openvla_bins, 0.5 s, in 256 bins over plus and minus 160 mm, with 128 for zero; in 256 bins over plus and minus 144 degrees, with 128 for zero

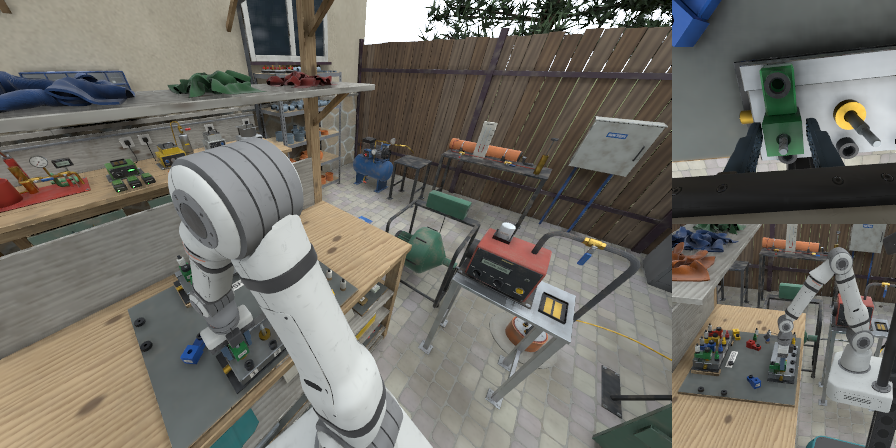R -268 341 621, 1 82 57, 70 -41 58, 45. Base. Camera 728, 0 -81 -58

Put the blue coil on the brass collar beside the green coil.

123 99 108 128 129 129 121 128 128 128
